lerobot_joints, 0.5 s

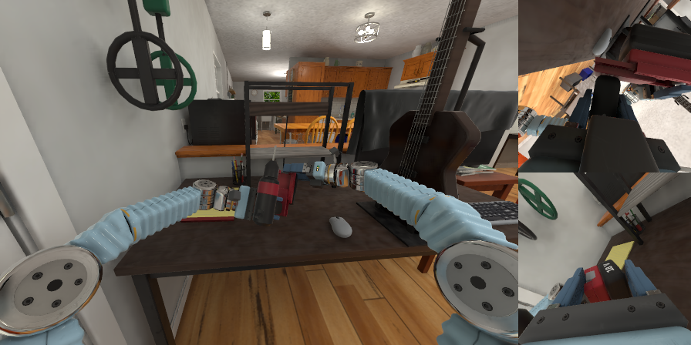R joints -4 13 -10 78 63 53 130, 639 -183 210, 65 74 -16, 54 -60 -59, 71. L joints -4 31 24 80 50 61 26, 522 -107 138, -9 -97 -21, 44 -23 87, 45. Torso joints 234. Camera 67 -10 428, 93 -9 -35, -9 -100 0
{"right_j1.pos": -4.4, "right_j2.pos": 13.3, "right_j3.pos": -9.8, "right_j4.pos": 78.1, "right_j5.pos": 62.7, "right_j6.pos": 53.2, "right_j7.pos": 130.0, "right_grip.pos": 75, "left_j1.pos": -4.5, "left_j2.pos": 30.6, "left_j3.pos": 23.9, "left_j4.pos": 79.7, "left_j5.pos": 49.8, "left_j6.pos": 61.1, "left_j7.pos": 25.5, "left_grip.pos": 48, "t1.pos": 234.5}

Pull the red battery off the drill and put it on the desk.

{"right_j1.pos": -4.5, "right_j2.pos": 19.4, "right_j3.pos": -11.0, "right_j4.pos": 61.6, "right_j5.pos": 58.6, "right_j6.pos": 58.8, "right_j7.pos": 140.5, "right_grip.pos": 65, "left_j1.pos": -4.5, "left_j2.pos": 30.4, "left_j3.pos": 23.9, "left_j4.pos": 79.7, "left_j5.pos": 49.8, "left_j6.pos": 61.3, "left_j7.pos": 26.0, "left_grip.pos": 38, "t1.pos": 234.9}
